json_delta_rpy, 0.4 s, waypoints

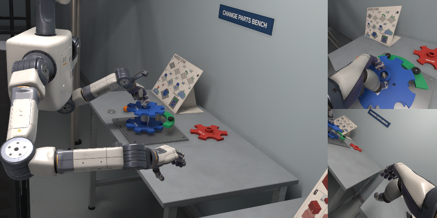R 559 -320 214, 31 40 -86, 53 68 50, 56, tips 15 11 125, 21 82 126, 4 82 125, -12 83 122, -27 85 109. L 418 461 150, 46 -3 -89, -8 -100 -1, 36, tips 13 -20 124, 24 -71 125, 6 -72 125, -10 -43 56, -22 -42 51. Base. Camera 548 -1542 887, -2 94 -35, 100 5 8

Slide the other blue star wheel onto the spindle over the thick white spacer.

{"right": {"position": {"x": -0.3, "y": -0.1, "z": -0.1}, "thumb": {"thumb_x": 0.1, "thumb_y": -0.3, "thumb_z": 0.0}, "index": {"index_x": 0.0, "index_y": 0.1, "index_z": 0.0}, "ring": {"ring_x": 0.0, "ring_y": -0.1, "ring_z": 0.0}, "little": {"little_x": -0.1, "little_y": -0.3, "little_z": -0.6}}, "left": {"position": {"x": -0.6, "y": 0.1, "z": -17.0}, "rotation": {"roll": 0.0, "pitch": -0.1, "yaw": 0.0}, "grip": 0.22, "thumb": {"thumb_x": 2.7, "thumb_y": -25.9, "thumb_z": -6.9}, "index": {"index_x": -1.3, "index_y": 14.7, "index_z": -3.9}, "middle": {"middle_x": -0.2, "middle_y": 11.4, "middle_z": -3.5}, "ring": {"ring_x": -0.1, "ring_y": -0.2, "ring_z": -0.2}, "little": {"little_x": 0.4, "little_y": 0.0, "little_z": 0.0}}, "base": {"forward": -0.1, "left": 0.0, "turn_left": 0.0}}
